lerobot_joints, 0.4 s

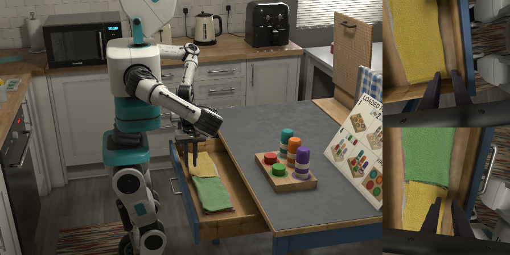R joints 68 42 -109 133 -125 75 6, 250 -129 797, -1 6 -100, -100 -2 1, 24. L joints 79 25 -117 126 65 -69 19, 248 71 799, -5 -4 -100, -100 -2 5, 24. Torso joints 398. Base. Camera 3 -1851 1776, 13 90 -42, 99 -16 -3
{"right_j1.pos": 68.4, "right_j2.pos": 42.1, "right_j3.pos": -108.7, "right_j4.pos": 133.0, "right_j5.pos": -124.9, "right_j6.pos": 75.0, "right_j7.pos": 6.1, "right_grip.pos": 19, "left_j1.pos": 79.3, "left_j2.pos": 24.7, "left_j3.pos": -116.6, "left_j4.pos": 126.0, "left_j5.pos": 64.9, "left_j6.pos": -68.6, "left_j7.pos": 18.6, "left_grip.pos": 19, "t1.pos": 397.9, "forward.pos": 0.0, "left.pos": 0.0, "turn_left.pos": 0.0}

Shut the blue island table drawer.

{"right_j1.pos": 73.5, "right_j2.pos": 49.3, "right_j3.pos": -104.5, "right_j4.pos": 136.0, "right_j5.pos": -113.8, "right_j6.pos": 73.8, "right_j7.pos": -1.5, "right_grip.pos": 19, "left_j1.pos": 85.2, "left_j2.pos": 27.8, "left_j3.pos": -111.9, "left_j4.pos": 129.1, "left_j5.pos": 74.1, "left_j6.pos": -70.7, "left_j7.pos": 15.1, "left_grip.pos": 47, "t1.pos": 397.5, "forward.pos": 0.0, "left.pos": 0.0, "turn_left.pos": 0.0}
